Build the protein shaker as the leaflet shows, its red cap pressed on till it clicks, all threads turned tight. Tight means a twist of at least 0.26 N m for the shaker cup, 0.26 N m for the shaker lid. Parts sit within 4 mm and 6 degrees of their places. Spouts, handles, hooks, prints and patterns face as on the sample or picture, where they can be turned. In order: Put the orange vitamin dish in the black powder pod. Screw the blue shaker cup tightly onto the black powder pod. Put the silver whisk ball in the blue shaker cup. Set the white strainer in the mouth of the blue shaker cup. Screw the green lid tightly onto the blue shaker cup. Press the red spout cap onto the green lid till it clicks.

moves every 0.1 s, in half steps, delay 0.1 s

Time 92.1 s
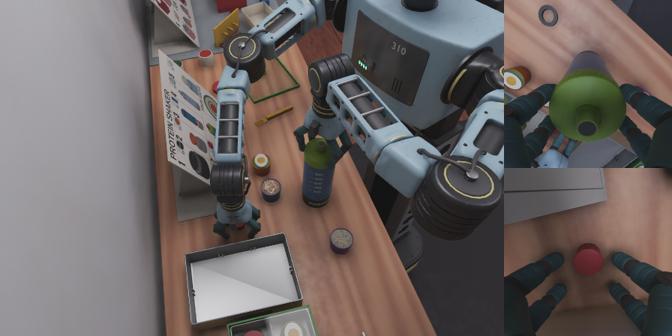C553 R472715359500600499600500498046t519469631i519531631m481531631r481469631e488637431 L525669383500600500572500431061t520537631i519460631m481461631r481539631e563615314

hold
hold
Rt500506500i500494500m500495500r500506500 L505508498t499476495i500537490m500537490r500463490
Rt500512500i500488500m500489500r500512500 L505500498t500492499i500513499m500513499r500487499
Rt500513500i500488500m500489500r500512500 L505498498t500501500i500499500m500499500r500501500
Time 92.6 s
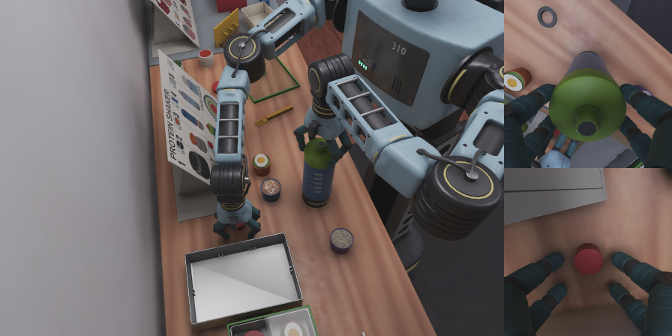C553 R472715359500600499600500498040t519472631i519528631m481529631r481472631e488637431 L525669383500600500571500430062t520538631i519460631m481460631r481539631e563615313

Ri500489500m500489500r500511500 Lt500503500i500497500m500497500r500503500
Rt500506500i500495500m500496500r500505500 Lt500505500i500496500m500496500r500505500
Rt500500499i500500499m500496500r500504500 Lt499514500i500488500m500488500r500513500
Rt500505498i500492498m500496499r500504499 L504500500i500488500m500488500
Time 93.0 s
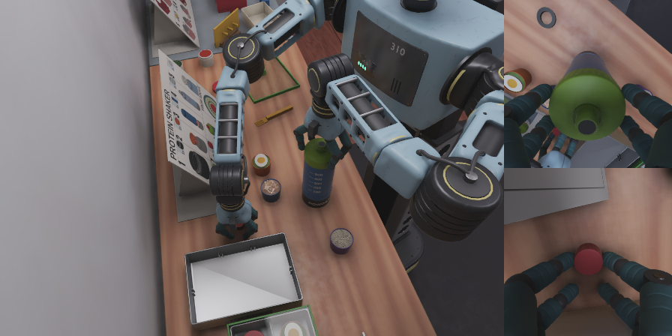C553 R472715359500600499600500498024t519481632i519521632m481518631r481483631e488637431 L525669383500600500571500429071t520543631i519456631m481456631r481544631e563615313

Rt500511496i500482494m500487496r500513495 Lt499507500i500494500m500494500r500506500
R506498502t500517494i500474489m500480491r500520491 L503500499t500501500i500499500m500499500
R506484500t500518493i500473488m500482491r500518491 L504486500t500499500m500501500
R504462500t500518493i500473488 L504466500i500501500
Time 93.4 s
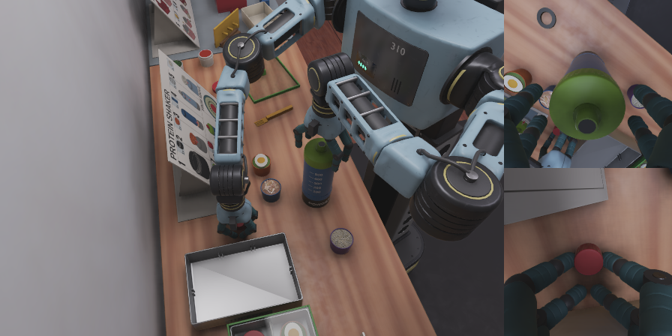C553 R472715359500600499600500498022t519482631i519520631m481507627r481494627e488637431 L525669383500600500570500429089t519553631i519447631m481447631r481552631e563615314

R506436500i500474489m500490495r500510495 L506440496499496502500
R507410503t500517494 L507422488499490502500
R517388505 L515416465500478500500
R530372510 L523422440500466500500
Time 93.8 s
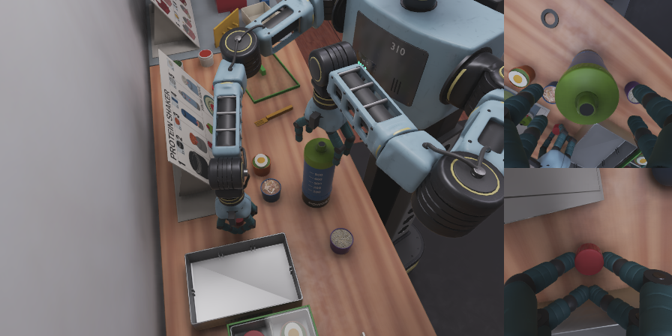C553 R472705359500600499600500498021t519483631i519520631m481506627r481495627e485631433 L525659382499600500572500431088t519552631i519448631m481448631r481552631e565610313

R551368517t500515494i500475490m500491496r500508496 L532438413500456500500
R570370525i500476490m500492496 L537458396500450500500e569490464
R587378530 L539476386500448500500e579500461
R599386537t500514495i500477491m500493497r500507497 L539488380498448499500e582506465
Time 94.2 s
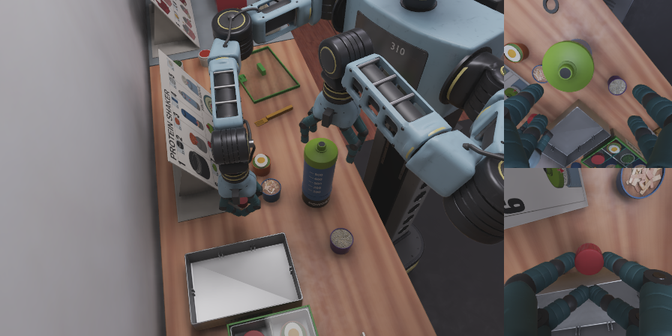C553 R479685362499600499600501498021t519483631i519520632m481506627r481495627e482620438 L529650370499600500586501449088t519552631i519448631m481448631r481552631e579608305

R609396539 L540498378498448499500e581512471
R615404541 L540506378498448499500e582516475
R621410543 L540512378500448500500
R622414544 L541516376500448500500
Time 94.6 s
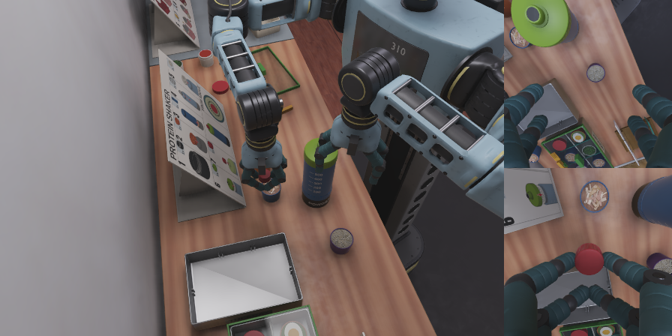C553 R495668368499600498600501498021t519483631i519520632m481507627r481495627e481612442 L534649351499600500597501475088t519552631i519448631m481448631r481552631e597611300

R624418545r500506497e505452515 L542520377498448499500
R621426543i500478491m500493497e506456511 L542522377498448499500
R613438540 L539528384498450499500
R600456535 L535534395498454499500
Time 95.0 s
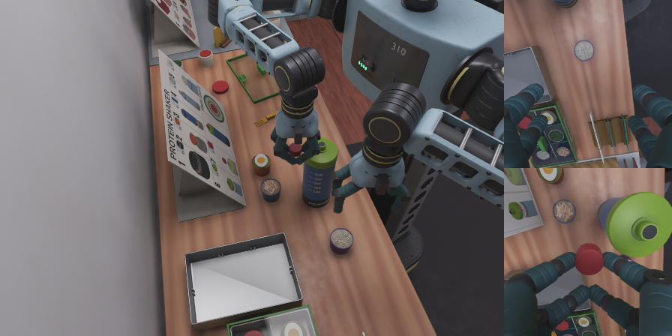C553 R513655375499600499600501498021t519483631i519520632m481507627r481495627e483604442 L540651333499600500600501502088t519552631i519448631m481448631r481552631e614616300

R574486524 L527544425498462499500
R548512514 L518548451498470499500
R526520506 L511540474498480499500
hold
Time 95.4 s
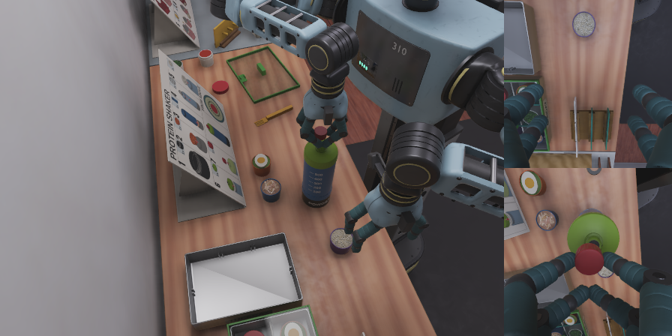C553 R523652378499600499600501498021t519483631i519520632m481507627r481495627e485602440 L543656322500600500598500521088t519552631i519448631m481448631r481552631e620618301

hold
hold
Rt500513495m500494497
hold
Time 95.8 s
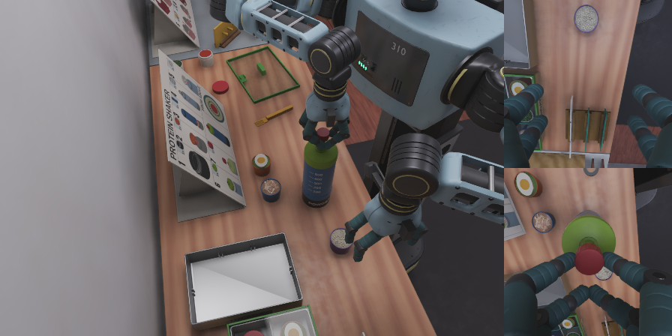C553 R524654379500600499600500498021t519483631i519520632m481507627r481495627e485603440 L543659321500600499597500525088t519552631i519448631m481448631r481552631e621619301

hold
hold
R503502497
R504502495
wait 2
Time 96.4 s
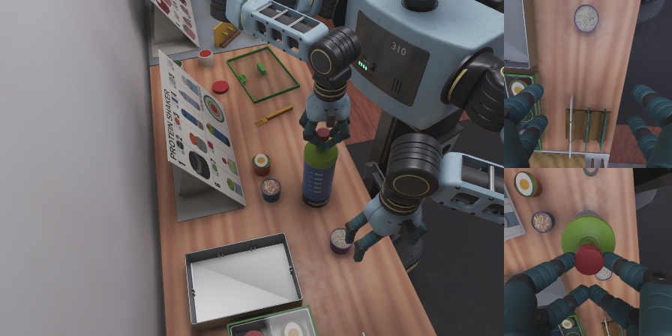C553 R524654379500600499600500498021t519482631i519520632m481507627r481495627e485603439 L543659321500600499597500525088t519552631i519448631m481448631r481552631e621619301

hold
hold
R503504499
R503508499501500498500
R503512499499500497500
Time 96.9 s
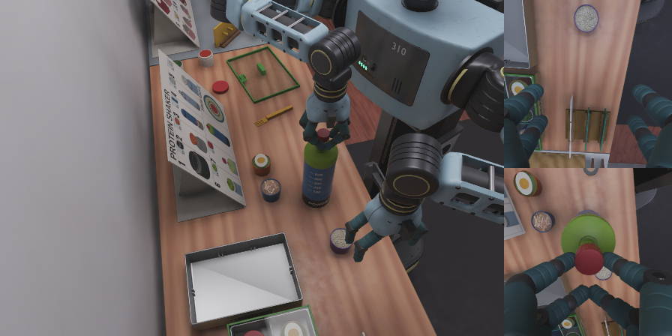C553 R524654379500600500600500498021t519482631i519520632m481507627r481495627e485603440 L543659321500600499597500525088t519552631i519448631m481448631r481552631e621619301

R503512499500500496500
R503514499
R504514500
R504514500
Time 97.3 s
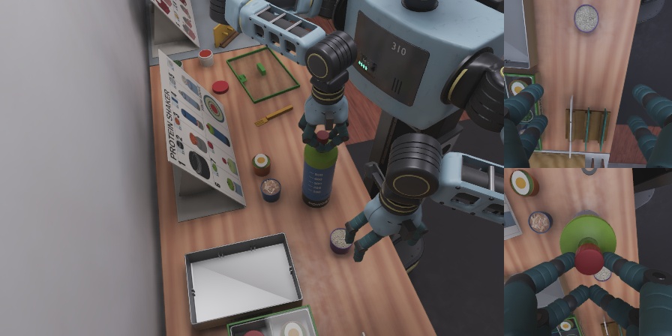C553 R524656379502600499600498498021t519482631i519520632m481507627r481495627e484604440 L543659321500600499597500525088t519552631i519448631m481448631r481552631e621619301

R505514498
R505516498
R505516498
R503516499
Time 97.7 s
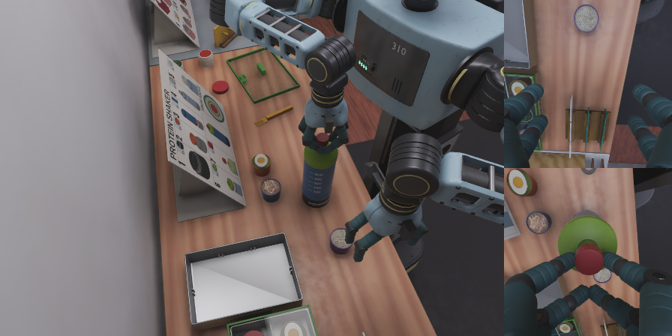C553 R524658379502600499600498498021t519482631i519520632m481507627r481495627e484606440 L543659321500600499597500525088t519552631i519448631m481448631r481552631e621619301

R503516499
R503516499
R504516500
R505516498
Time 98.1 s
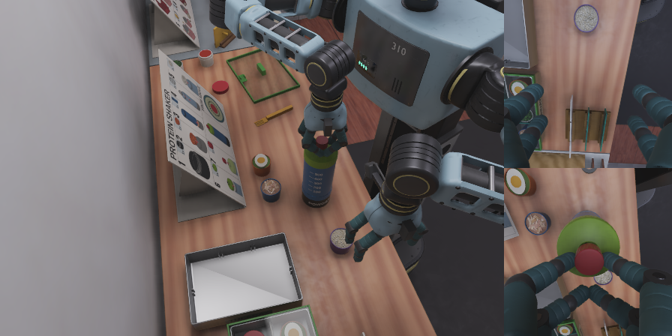C553 R524661379502600499600498498021t519482631i519520632m481507627r481495627e483607440 L543659321500600499597500525088t519552631i519448631m481448631r481552631e621619301

R505516498
R505516498
R504516500
R504516500i500477491m500493497
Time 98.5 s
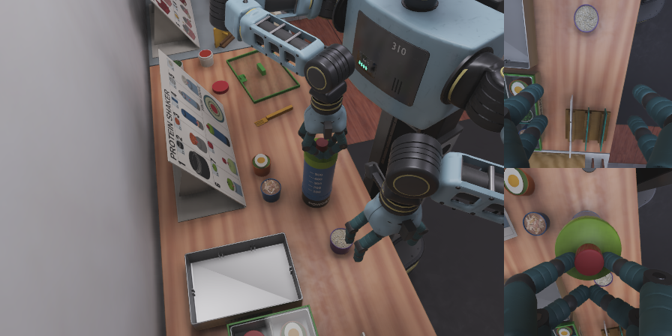C553 R524662379502600499600498498021t519482631i519520631m481507627r481495627e483607440 L543659321500600499597500525088t519552631i519448631m481448631r481552631e621619301

R503520499t500514495i500476490m500492496r500508496
R503520499t500516495i500474489m500490495r500510495
Rt500517494i500473488m500489494r500511494
Rt500518493m500488494
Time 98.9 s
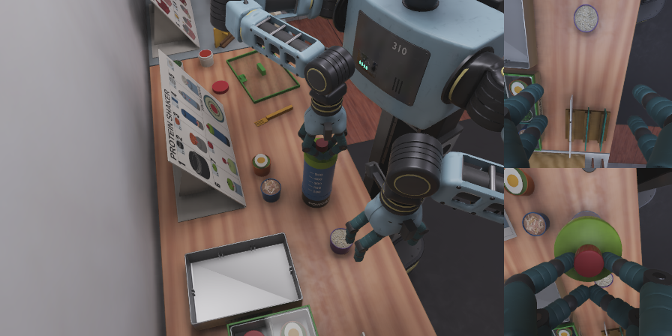C553 R524663379502600500600498498021t519482631i519519631m481506627r481495627e483608440 L544659321500600499597500525088t519552631i519448631m481448631r481552631e621619301

hold
Rr500511494
Rt500518493i500472487m500488493r500512493
Ri500471487m500487493r500513493
R504508500t500519493i500470487
R504494500i500470486m500486492r500514492
R504486500t500519492
